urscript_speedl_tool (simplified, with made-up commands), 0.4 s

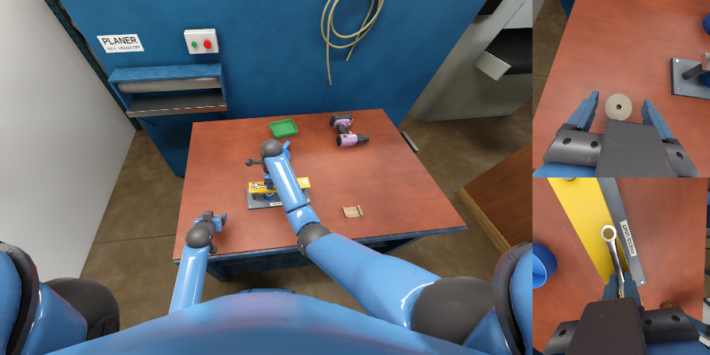R 17 719 460, -1 100 1, -5 1 -100, 13. L -218 770 335, -5 77 64, 100 0 8, 78. Base. Head 0 55. Camera 845, 0 82 57, 100 0 0

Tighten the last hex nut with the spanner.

right: speedl(in_tool([-0.009, 0.062, 0.000, 0.02, 0.01, 0.85]), a=5)
right: rq_move(255)
left: speedl(in_tool([0.000, 0.000, 0.000, 0.00, 0.00, 0.00]), a=5)
left: rq_move(45)
set_base([0.000, 0.000, 0.000])
set_head([0.00, 0.00])
